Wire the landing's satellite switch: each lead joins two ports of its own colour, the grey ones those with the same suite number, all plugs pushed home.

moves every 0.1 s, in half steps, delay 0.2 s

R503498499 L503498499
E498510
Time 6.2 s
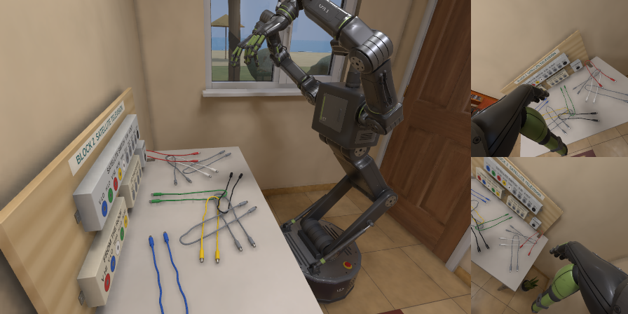C526 R513527556499600499404499472096t515488623i521606624m504606625r487607622l472604602e564522620 L523516475500600499596500528096t515512623i521394624m504394625r487393622l472396602e596505435

E493532
E487554
E485562
L505498497 E489547
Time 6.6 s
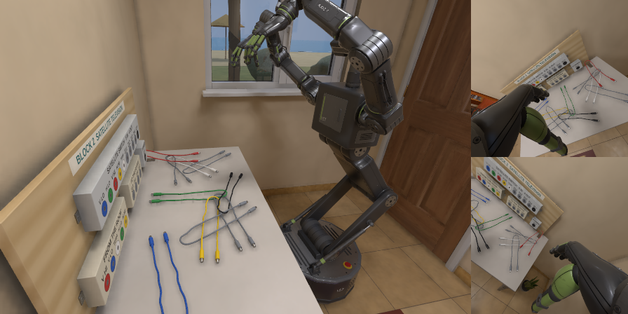C526 R513527556500600499404499472096t515488623i521606624m504606625r487607622l472604602e564522620 L523516475500600499596500528096t515512623i521394624m504394625r487393622l472396602e596505435

hold
hold
hold
hold
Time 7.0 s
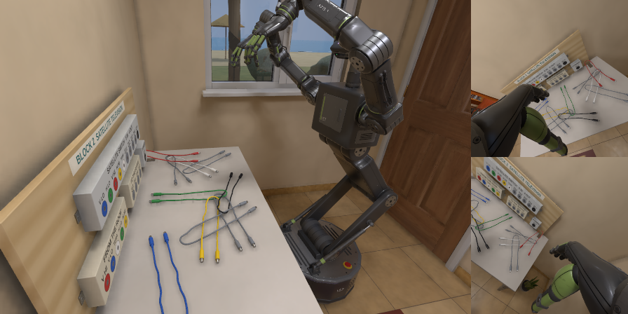C526 R513527556500600499404499472096t515488623i521606624m504606625r487607622l472604602e564522620 L523516475500600499596500528096t515512623i521394624m504394625r487393622l472396602e596505435

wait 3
Li499500500m500504500
Li498500500m500524497r500516501l500505502
Li496500500m501551480r500543492l502529507
Li495500500m502556456r502563465l506558492
Lm502536456r503549448l507559464
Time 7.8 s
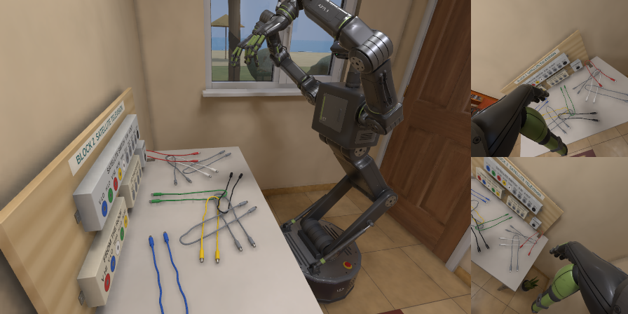C526 R513527556500600499404499472096t515488623i521606624m504606625r487607622l472604602e564522620 L523516475500600499596500528095t515512623i520394624m504409624r487402622l472399604e596505435

Lm501513472r502524457l505535455
Lm501503491r501504479l501509468
Lm500501495l500499486
Lr500500498
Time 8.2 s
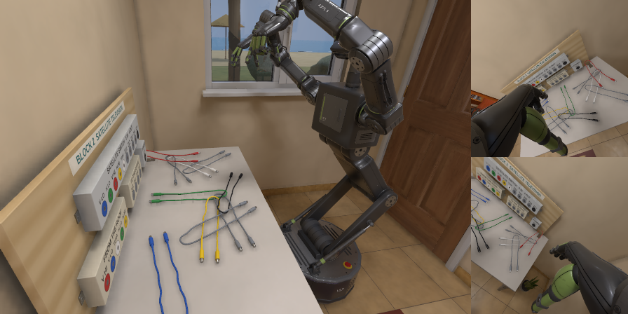C526 R513527556500600499404499472096t515488623i521606624m504606625r487607622l472604602e564522620 L523516475500600499596500528071t515512623i515396624m506456579r490460572l479462569e596505435

Ri499500500m500496500 Lr500499496l501500496
Ri497500500m500476497r500484501l500495502 Lr500500498
Ri496500500m501449480r500456492l502471507 Lr500500498
Ri495500500m502444456r502437465l506442492 Lr500500499
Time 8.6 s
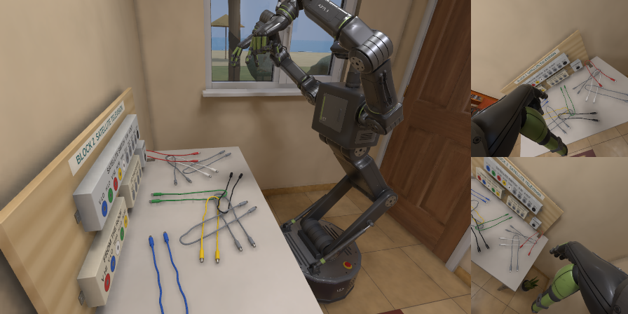C526 R513527556500600499404499472096t515488623i521606624m504604625r487606622l472604602e564522620 L523516475500600499596500528071t515512623i515396624m506457575r490460568l479461560e596505435

Rm502464456r503451448l507441464
Rm501487472r502477456l505465455
Rm501497491r501496479l501492465
Rm500499495r500500495l500500488
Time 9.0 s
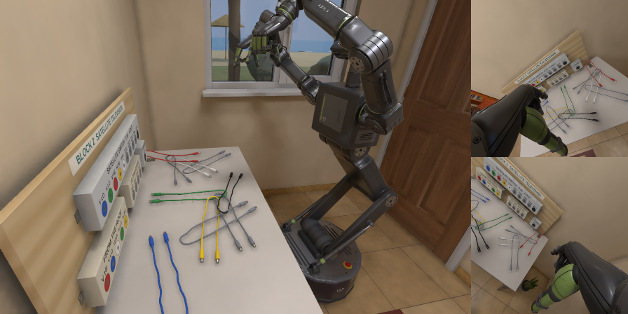C526 R513527556500600499404499472072t515488623i515605624m506545582r490540581l479540584e564522620 L523516475500600499596500528071t515512623i515396624m506457575r490460567l479461560e596505435

Rr500500498l501500498
Rr500501496l501500497 B501501500
Rl501500498 B506505499
Rr500500498l500500498 B513511498
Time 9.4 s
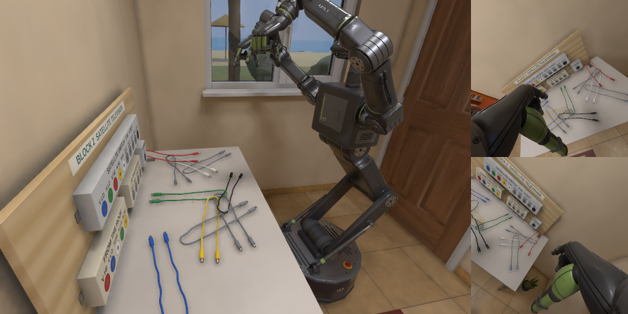C526 R513527556500600499404499472072t515488623i515605624m506544575r490540568l479539562e564522620 L523516475500600499596500528071t515512623i515396624m506457575r490460567l479461560e596505435

Rl500500499 B521518497
B529524495
B535529494
B541533494
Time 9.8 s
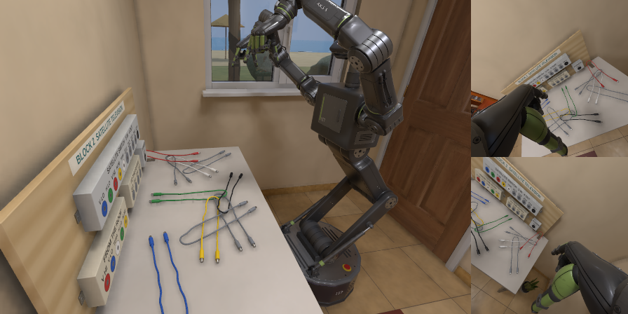C526 R509526551499600499404499473072t515488623i515605624m506544575r490540566l479539560e559521611 L519515469500600499596501527071t515512623i515396624m506457575r490460566l479461560e589505426

B545537493
R500498500 B548540492
B550541492
B551542492
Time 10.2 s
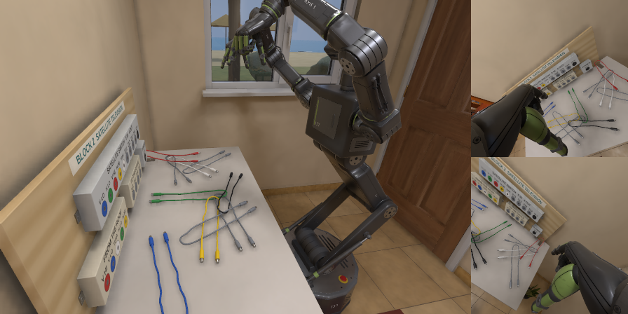C526 R496527533499600499403499475072t515488623i515605624m506544575r490540566l479539560e547521592 L504516451500600499597500525071t515512623i515396624m506457575r490460566l479461560e573505406

B551542492
B550541492
B547539493
B543536493
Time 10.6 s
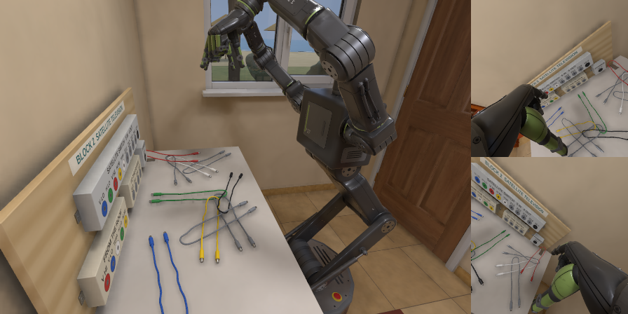C526 R479527511500600499403499477072t515488623i515605624m506544575r490540566l479539560e532521570 L485516429500600499597500522071t515512623i515396624m506457575r490460566l479461560e553505384

B538531494
B532527495
B525521496
B518515497
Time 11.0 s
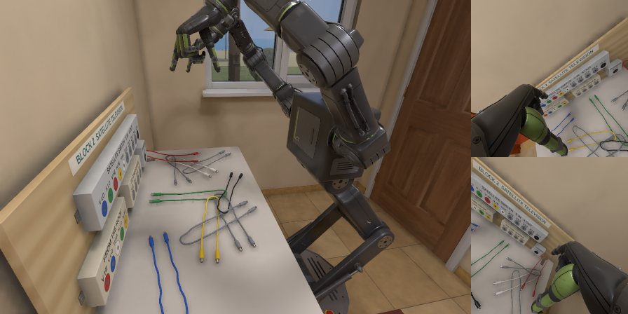C526 R465526494500600499402499479072t515488623i515605624m506544575r490540566l479539560e520521554 L470516412500600499598500521071t515512623i515396624m506457575r490460566l479461560e539505367

B511509498
hold
hold
B500500500
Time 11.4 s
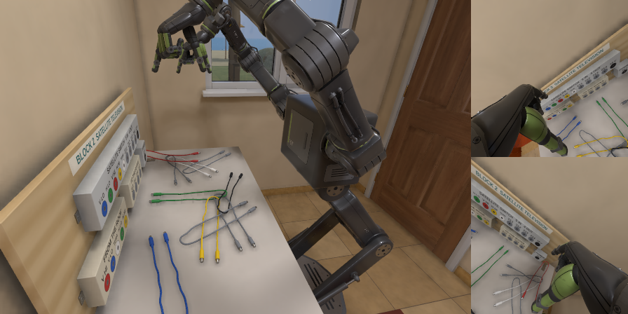C526 R460526488500600499402499480072t515488623i515605624m506544575r490540566l479539560e517521549 L464516406500600499598500520071t515512623i515396624m506457575r490460566l479461560e534505361

hold
hold
hold
hold
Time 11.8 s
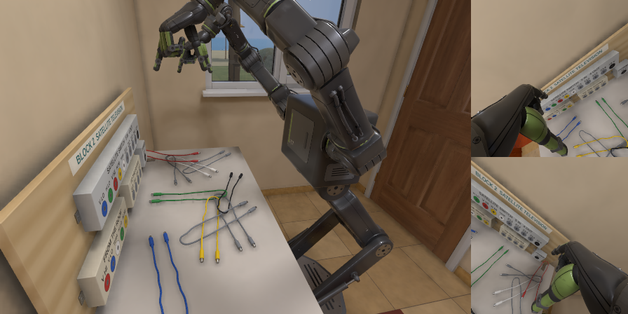C526 R461526489499600499402499480072t515488623i515605624m506544575r490540566l479539560e516521548 L464515407500600499598500520071t515512623i515396624m506457575r490460566l479461560e533505362

hold
hold
hold
hold
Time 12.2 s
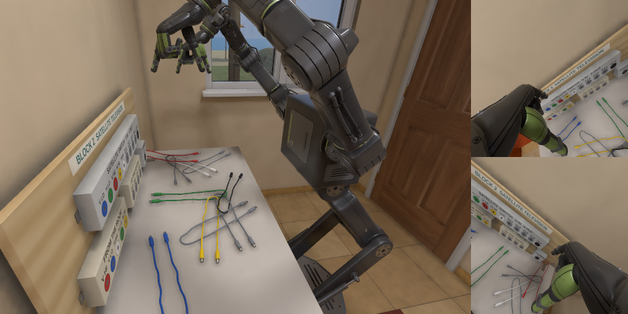C526 R460527489500600499402499480072t515488623i515605624m506544575r490540566l479539560e516521548 L464516407500600499598500520071t515512623i515396624m506457575r490460566l479461560e533505362

hold
hold
hold
hold
